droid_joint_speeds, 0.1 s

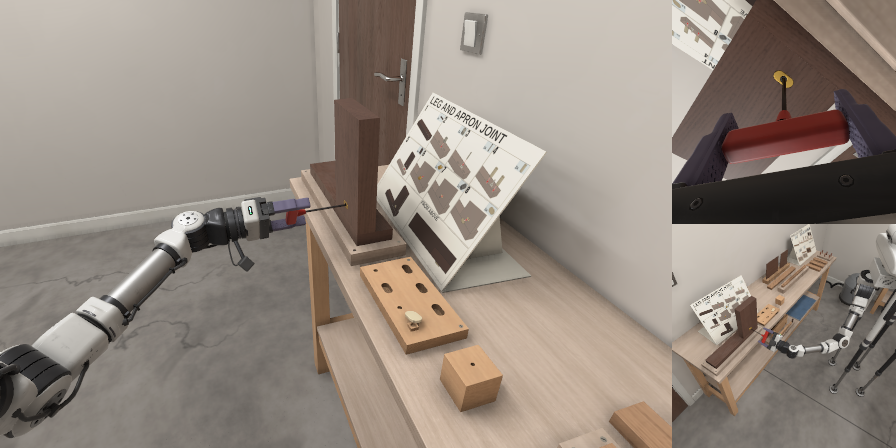R joints -76 39 53 75 67 50 27, 849 302 88, 91 -42 1, 26 56 -78, 83. Torso joints 649. Base. Camera 410 -303 507, 57 64 -52, 74 -67 -2

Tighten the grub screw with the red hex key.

[-0.18, 0.19, 0.41, 0.00, -0.36, -0.17, -1.95, 0.36, -0.002, 0.000, 0.000, 0.00]
